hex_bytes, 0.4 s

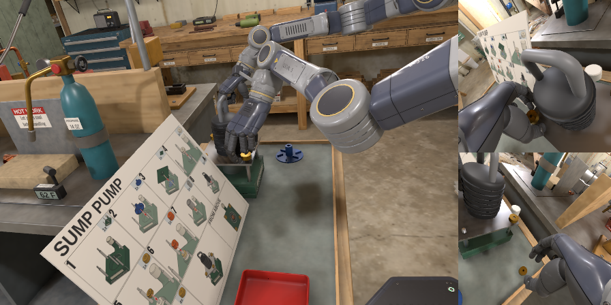R -37 405 966, 4 99 -12, -96 0 -28, 34, tips 15 23 124, 24 71 125, 6 71 125, -10 40 66, -22 39 60. L -27 407 716, -7 99 7, 70 0 71, 33, tips 15 -22 125, 24 -71 125, 6 -71 125, -10 -40 66, -22 -39 59. Base. Camera 546, -7 49 87, 99 15 0

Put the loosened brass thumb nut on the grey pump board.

8068017FE800800800A588008008008008008008008008008008008008008008007977FF7F7800800800D348027A5801801858801800846801800800800800800800800800800
